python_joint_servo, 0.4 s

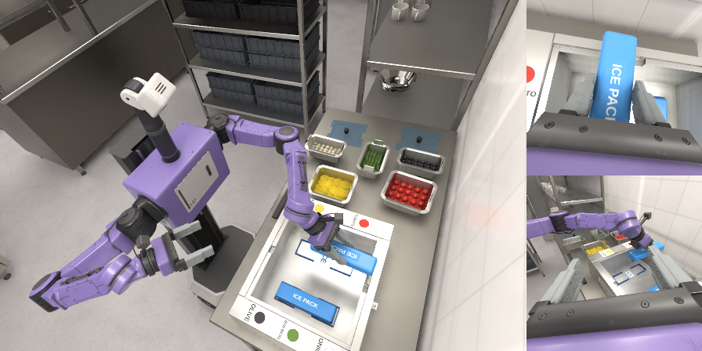R joints 103 112 109 140 -12 -49 143, 364 -213 381, 50 85 -16, 86 -48 19, 94. L joints 91 12 98 74 22 91 37, 690 0 187, 71 0 -71, 0 -100 1, 55. Torso joints 665. Base. Camera 782 -400 1072, -41 49 -77, 86 49 -15
right.servo_j([1.806, 1.956, 1.898, 2.443, -0.217, -0.863, 2.496])
right.gripper.move(0.094)
left.servo_j([1.581, 0.209, 1.715, 1.285, 0.376, 1.593, 0.643])
left.gripper.move(0.055)
torso.move(0.665)
base.move(0.000, 0.000, 0.000)

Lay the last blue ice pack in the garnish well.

right.servo_j([1.800, 1.946, 1.894, 2.435, -0.224, -0.858, 2.492])
left.servo_j([1.579, 0.196, 1.715, 1.264, 0.379, 1.586, 0.639])
left.gripper.move(0.044)
base.move(-0.067, -0.001, 0.048)
